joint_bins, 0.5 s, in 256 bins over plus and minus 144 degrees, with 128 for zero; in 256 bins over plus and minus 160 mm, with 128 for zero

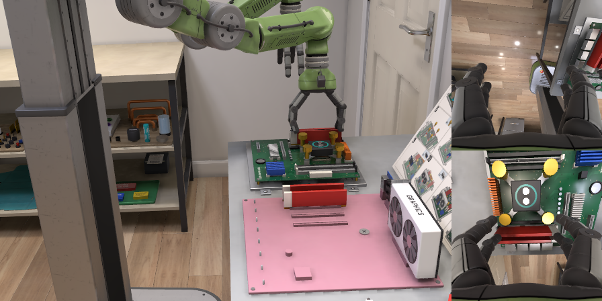R joints -41 29 23 35 132 116 -2, 492 108 76, 1 -20 -98, -100 -7 0, 96, tips 18 -56 146, 18 56 146, -18 57 146, -18 -56 146. L joints 24 -9 45 82 75 -165 149, 433 356 169, 0 0 -100, 13 -99 0, 126, tips 18 74 147, 18 -74 147, -18 -74 147, -18 74 147. Torso joints 788. Base. Camera 368 -1186 588, -8 91 -41, 100 7 -4

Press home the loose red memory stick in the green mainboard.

128 126 133 129 125 133 125 195 128 128 128 128 128 128 128 127 129 128 128 128 128 127 128 129 128 128 128 255 128 128 128 128 128 128 128 128 128 128 128 128 129 128 128 128
